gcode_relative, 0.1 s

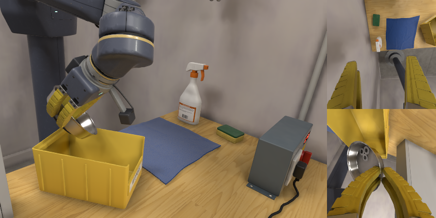R 437 -584 220, -66 18 -73, -21 -98 -6, 2. L 693 -44 507, 0 0 -100, -48 -88 0, 110. Camera 718 -1006 439, -14 92 -37, 98 18 9

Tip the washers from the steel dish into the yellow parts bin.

T1 G91 G1 X0.0 Y0.0 Z0.0 A-2.1 B3.2 C0.7 S0.0
